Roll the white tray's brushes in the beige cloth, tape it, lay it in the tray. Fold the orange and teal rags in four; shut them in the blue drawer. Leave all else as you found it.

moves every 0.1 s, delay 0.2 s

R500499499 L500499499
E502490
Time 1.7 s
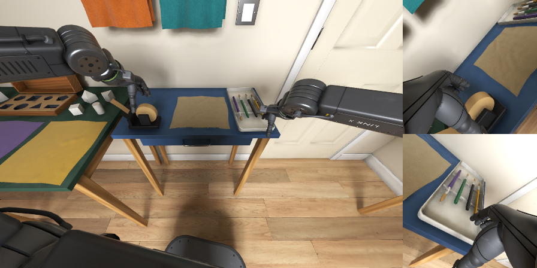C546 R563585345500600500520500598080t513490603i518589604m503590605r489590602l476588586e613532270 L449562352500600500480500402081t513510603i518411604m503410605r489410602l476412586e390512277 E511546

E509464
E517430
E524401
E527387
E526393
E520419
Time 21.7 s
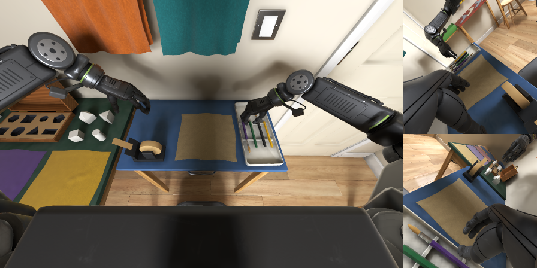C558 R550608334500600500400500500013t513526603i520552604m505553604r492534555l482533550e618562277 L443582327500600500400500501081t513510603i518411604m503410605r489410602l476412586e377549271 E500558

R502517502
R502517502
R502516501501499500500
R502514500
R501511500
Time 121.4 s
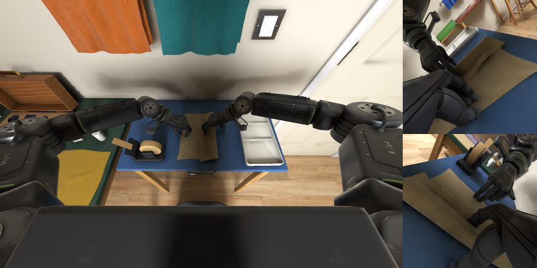C558 R515629336500600500400500505067t513500605i520579605m505580605r492534555l483533550e598564298 L480629333507600500400507501010t513472604i520449605m505449605r492466556l482467550e397570293 E500558

R497499499t500505500i500495500m500495500
R497499499t500505500i500494500m500495500e497497503
R497499499t500504500m500495500
R497499499t500504500i500495500m500495500
R496500499t500504500i500495500m500495500
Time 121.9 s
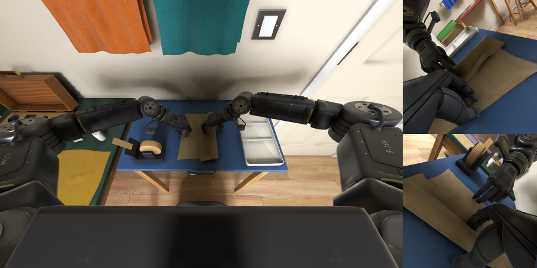C558 R514628336500600500400500505051t513508605i520570605m505572605r492534555l483533550e597564299 L480629333507600500400507501010t512472605i520449605m505449605r492466556l482467550e397570293 E500558

Rt500504500i500495500m500495500
R497500499t500504500i500495500m500495500 Lt501501500
R497499499t500504500i500495500m501495500
Rt500504500i500495500m501495500 Lt501502500
Rt500504500i500495500m500495500
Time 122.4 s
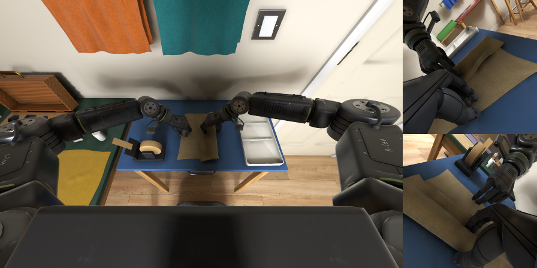C558 R512628336500600500400500505038t513513605i520564605m505565605r492534555l483533550e596564300 L480629333507600500400507501010t513472604i520449605m505449605r492466556l482467550e397570293 E500558

Rt500504500i500495500m500494500
R500500499t500505500i500495500m500494500
Rt500505500i500495500m500494500
Rt500506500i500494500m500493499 Lt501501501
Rt500502500i500494500m500493499
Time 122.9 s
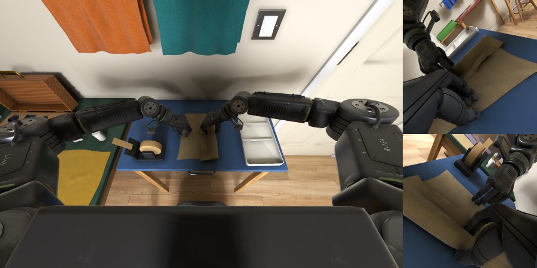C558 R512628336500600500400500505031t513515605i520559606m506560606r492534555l483533550e596564300 L480629333507600500400507501010t513472604i520449605m505449605r492466556l482467550e397570293 E500558

Rt500504499i500498499m500497499
Rt500510498i499496498m499495498l500500499 Lt501502501
Rt501516497i499494498m499493497r500500498l500500498
Rt501518497i499492498m499491497
Rr500500497l500500498
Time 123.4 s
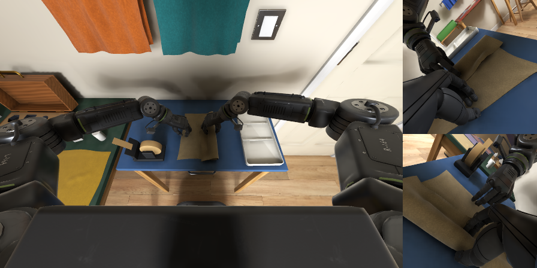C558 R512628336500600500400500505030t513515605i520556605m505558606r492534555l482533550e596564300 L480629333507600500400507501010t513472605i520449605m505449605r492466556l482467550e397570293 E500558

Rl500500498
Ri500495499m500496499r500500498
Rt500508498r500500498l500500498
Rm500495499r500500498
Ri499495499r500500498l500501498
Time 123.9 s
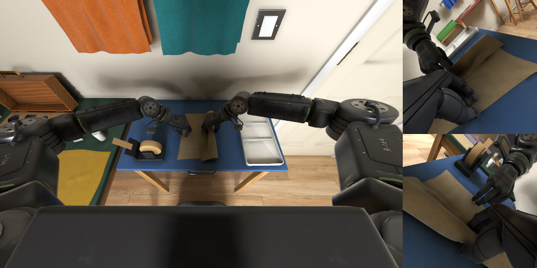C558 R512628336500600500400500505014t513525604i520552604m505552604r492534552l482533547e596564300 L480629333507600500400507501010t513472605i520449605m505449605r492466556l482467550e397570293 E500558

Rt501509498i499494499m500494498r500500498
Rt501509498r500500498l500501498
Rr500501498 Lt501502500
Ri499494498m500494498l500501498
Rt501510497
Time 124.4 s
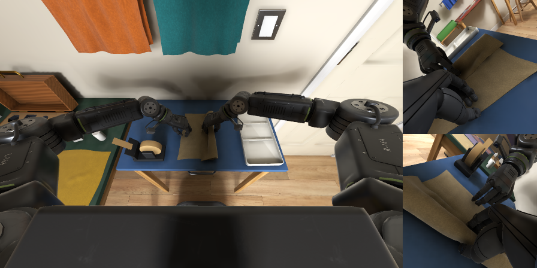C558 R512628336500600500400500505013t513526604i520551605m505551605r492534548l482535544e596564300 L480629333507600500400507501010t513472605i520449605m505449605r492466556l482467550e397570293 E500558

Rr499501499 Lt500503500
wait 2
Rr500501500
hold
Lt501500500i500501500m500502499
Lt501493498i499504499m500505498r500500498l500500498
Lt501488496i499506498m500507497
L501497499t501492498i500503499m500503499
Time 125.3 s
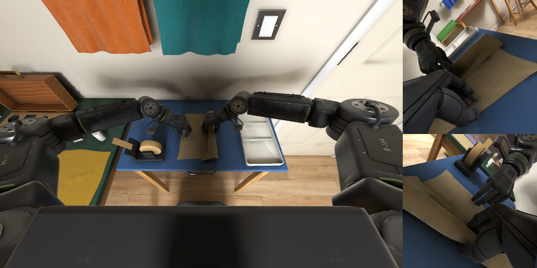C558 R512628336500600500400500505013t513525604i519551605m505551605r492536547l482535543e596564300 L480629333507600500400507501008t513471604i520451605m505451605r492466556l482467550e397570293 E500558

L500491499t500505501i501494501m500493501l501500500
L499483498t499516503i501487501m500486502r500500501l500500501
L497476498t499517503i500487501m500486502
L493472496m500491501l500500501
L490470494i500496500
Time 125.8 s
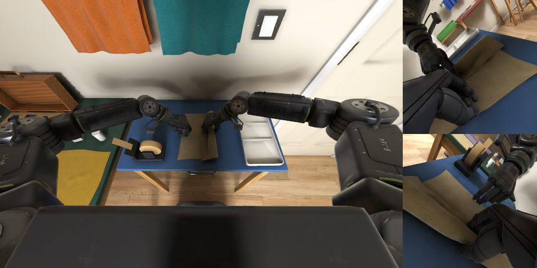C558 R512628336500600500400500505013t513525604i519551605m505551605r492536547l482535543e596564300 L480626333507600500400507501015t513474604i520445605m505445605r492467554l482467549e396568292 E500558

L487470492
L485471490
L483472489
L484472488
L485472487500500502500e487484488
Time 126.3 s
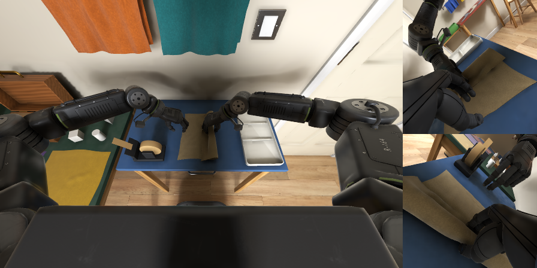C558 R512628336500600500400500505013t513525604i519551605m505551605r492536547l482535543e596564300 L475613330507600500400507501030t512482605i520439605m505439605r492467555l482467550e390563288 E500558

L485472486500500503500e488481489
L487475486500500504500e491484491
L489479487500500505500
L492484489
L495488492500500503500
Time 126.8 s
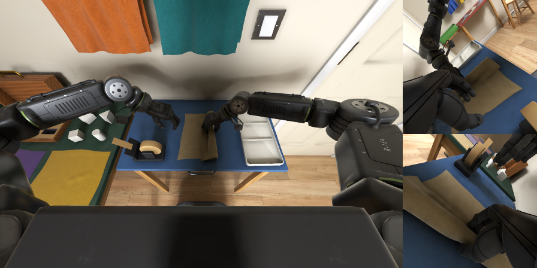C558 R512628336500600500400500505012t513525604i519550605m505551605r492536547l482535543e596564300 L468601325503600501400503501030t512482605i520439605m505439605r492467555l482467550e384556283 E500558

L497493495499500502500
hold
hold
hold
R500500499500500498500
